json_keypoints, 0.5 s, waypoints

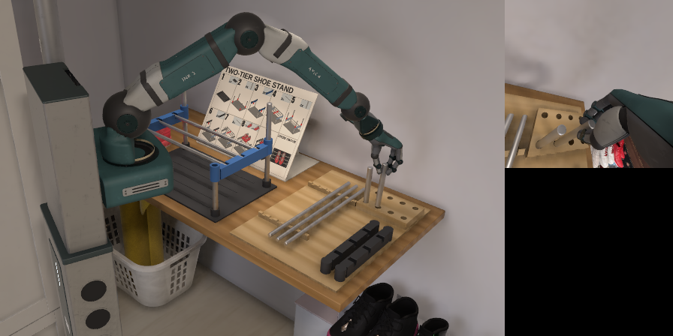R 729 -190 157, 0 0 -100, 96 -29 0, 7, tips 16 36 124, 24 59 125, 6 57 125. Base. Camera -290 -1240 929, 43 76 -48, 88 -48 2
{"arm": {"points": [728.6, -189.5, 277.1, 716.2, -186.0, 157.1, 741.8, -193.8, 157.2], "thumb": [15.6, 36.1, 123.9], "index": [24.3, 58.5, 125.2], "middle": [5.9, 57.2, 124.9]}, "base": [0.0, 0.0, 0.000]}

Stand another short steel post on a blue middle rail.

{"arm": {"points": [716.2, -181.8, 388.2, 707.0, -179.2, 268.2, 726.1, -185.0, 268.3], "thumb": [16.6, 52.0, 117.9], "index": [22.3, 49.4, 122.1], "middle": [5.8, 50.2, 121.9]}, "base": [0.2, 0.0, 0.000]}
